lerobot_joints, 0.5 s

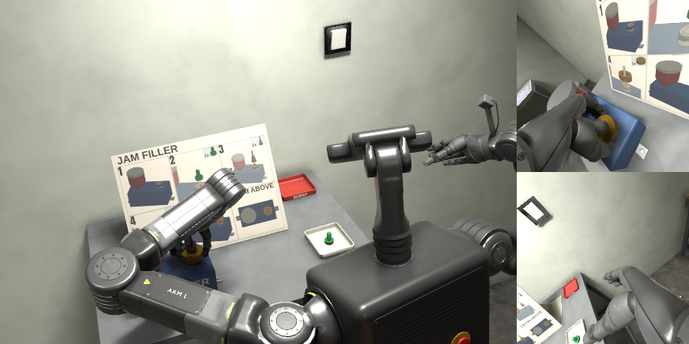R joints -4 64 73 140 90 -94 106, 350 -363 242, 57 67 -47, 63 -73 -27, 96, tips 15 -12 123, 21 106 124, 4 106 125, -13 107 122, -28 104 102. L joints 111 44 -87 115 68 -114 115, 496 229 109, 1 -1 -100, -61 -79 0, 45, tips 15 -17 124, 24 -77 126, 7 -77 125, -10 -41 57, -22 -41 51. Torso joints 171. Base. Camera -510 521 955, 77 -37 -53, -47 -88 -7
{"right_j1.pos": -3.8, "right_j2.pos": 64.0, "right_j3.pos": 73.4, "right_j4.pos": 139.6, "right_j5.pos": 89.9, "right_j6.pos": -93.5, "right_j7.pos": 106.5, "right_grip.pos": 100, "right_thumb_x.pos": 14.9, "right_thumb_y.pos": -12.0, "right_thumb_z.pos": 123.1, "right_index_x.pos": 21.1, "right_index_y.pos": 105.6, "right_index_z.pos": 124.2, "right_middle_x.pos": 3.9, "right_middle_y.pos": 106.3, "right_middle_z.pos": 125.3, "right_ring_x.pos": -12.6, "right_ring_y.pos": 106.7, "right_ring_z.pos": 121.6, "right_little_x.pos": -28.2, "right_little_y.pos": 104.4, "right_little_z.pos": 102.2, "left_j1.pos": 111.2, "left_j2.pos": 44.4, "left_j3.pos": -87.0, "left_j4.pos": 115.5, "left_j5.pos": 68.2, "left_j6.pos": -114.3, "left_j7.pos": 115.2, "left_grip.pos": 47, "left_thumb_x.pos": 15.4, "left_thumb_y.pos": -16.8, "left_thumb_z.pos": 124.4, "left_index_x.pos": 23.9, "left_index_y.pos": -76.6, "left_index_z.pos": 125.6, "left_middle_x.pos": 6.6, "left_middle_y.pos": -77.4, "left_middle_z.pos": 125.2, "left_ring_x.pos": -9.7, "left_ring_y.pos": -41.3, "left_ring_z.pos": 56.7, "left_little_x.pos": -21.7, "left_little_y.pos": -41.2, "left_little_z.pos": 51.3, "t1.pos": 170.8, "forward.pos": 0.0, "left.pos": 0.0, "turn_left.pos": 0.0}

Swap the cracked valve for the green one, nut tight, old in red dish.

{"right_j1.pos": -3.7, "right_j2.pos": 64.1, "right_j3.pos": 73.6, "right_j4.pos": 139.5, "right_j5.pos": 90.2, "right_j6.pos": -93.7, "right_j7.pos": 106.5, "right_grip.pos": 100, "right_thumb_x.pos": 14.9, "right_thumb_y.pos": -12.0, "right_thumb_z.pos": 123.1, "right_index_x.pos": 21.1, "right_index_y.pos": 105.6, "right_index_z.pos": 124.3, "right_middle_x.pos": 3.9, "right_middle_y.pos": 106.3, "right_middle_z.pos": 125.3, "right_ring_x.pos": -12.6, "right_ring_y.pos": 106.7, "right_ring_z.pos": 121.6, "right_little_x.pos": -28.2, "right_little_y.pos": 104.3, "right_little_z.pos": 102.2, "left_j1.pos": 130.1, "left_j2.pos": 28.4, "left_j3.pos": -116.4, "left_j4.pos": 93.1, "left_j5.pos": 103.4, "left_j6.pos": -113.3, "left_j7.pos": 159.8, "left_grip.pos": 32, "left_thumb_x.pos": 16.6, "left_thumb_y.pos": -34.1, "left_thumb_z.pos": 121.5, "left_index_x.pos": 23.1, "left_index_y.pos": -65.5, "left_index_z.pos": 124.3, "left_middle_x.pos": 5.8, "left_middle_y.pos": -67.6, "left_middle_z.pos": 123.2, "left_ring_x.pos": -10.2, "left_ring_y.pos": -42.8, "left_ring_z.pos": 55.7, "left_little_x.pos": -21.4, "left_little_y.pos": -41.5, "left_little_z.pos": 50.9, "t1.pos": 169.6, "forward.pos": 0.0, "left.pos": 0.0, "turn_left.pos": 0.0}
